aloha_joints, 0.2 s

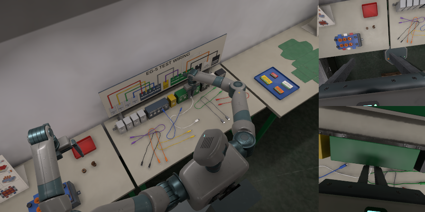R joints 77 45 -88 70 83 -80 26, 706 -406 55, 0 -1 -100, -1 -100 1, 17. L joints 0 125 18 91 126 -104 11, 428 551 542, 0 0 -100, 0 -100 0, 128. Torso joints 786. Base. Camera -135 355 1513, 50 -28 -82, -53 -85 -4
[0.001, 2.177, 0.306, 1.586, 2.204, -1.811, 0.193, 1.00, 1.341, 0.783, -1.535, 1.225, 1.451, -1.393, 0.456, 0.14, 0.786, 0.000, 0.000, 0.000]

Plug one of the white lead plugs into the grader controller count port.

[0.000, 2.177, 0.307, 1.586, 2.204, -1.810, 0.193, 1.00, 1.341, 0.784, -1.536, 1.227, 1.451, -1.395, 0.457, 0.24, 0.786, 0.000, 0.000, 0.000]
